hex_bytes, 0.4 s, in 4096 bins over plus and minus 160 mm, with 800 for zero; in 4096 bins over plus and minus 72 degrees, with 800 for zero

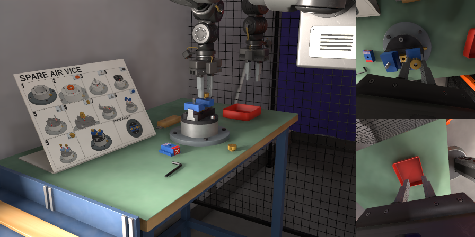R 301 266 1525, 0 100 0, 78 0 -62, 32. L 90 280 1300, 0 100 0, 83 0 56, 27. Base. Camera 427, 0 27 96, 100 2 0

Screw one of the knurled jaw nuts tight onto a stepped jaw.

800800800800800800B537FC8068027FD801B1EE21800800800
